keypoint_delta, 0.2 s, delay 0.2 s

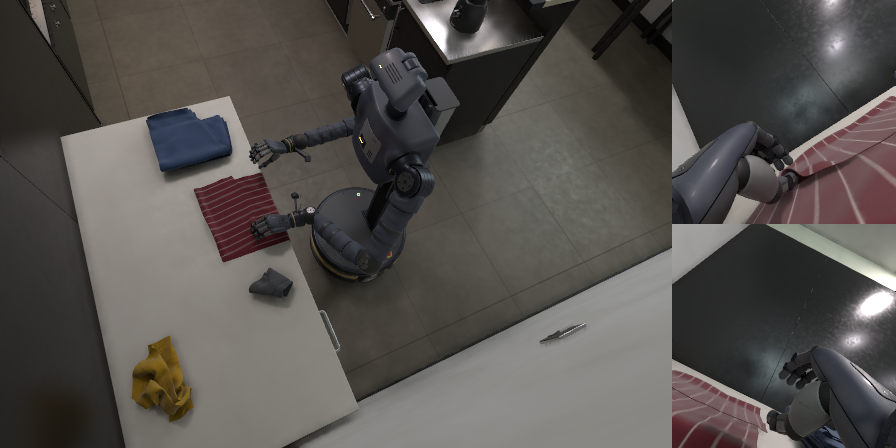R -162 1399 899, -72 35 -59, -34 -93 -15, 44, tips 15 17 124, 21 77 125, 4 76 125, -13 77 122, -28 79 109. L -153 1444 624, -78 57 -26, 53 82 23, 10, tips 15 -35 124, 21 -60 125, 4 -60 125, -13 -58 122, -28 -60 110. Base. Camera 2252, 10 90 42, 99 -11 0

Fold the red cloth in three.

R500500500501504501498496499t500501500i500500500m500500500r500500500l500500500 L502502501495492498505507502t500494500i500507500m500508500r500508500l500509500
